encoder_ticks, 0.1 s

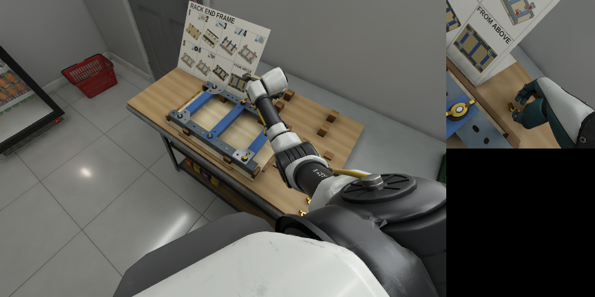R joints 29 22 60 -6 -62 43, 556 -495 65, 0 -1 -100, 67 -74 1, 21, tips 15 29 124, 24 65 126, 6 64 126, -10 40 66, -22 39 60. Torso joints 440. Base. Head -26 57. Camera 56 -35 709, 48 -23 -84, -44 -90 0
2383,2293,2730,1978,1344,2539,21,15,29,124,24,65,126,6,64,126,-10,40,66,-22,39,60,440,0,0,2048,1754,2701

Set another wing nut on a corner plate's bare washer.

2381,2294,2733,1981,1343,2536,21,15,29,124,24,65,126,6,64,126,-10,40,66,-22,39,60,440,0,0,2048,1754,2700
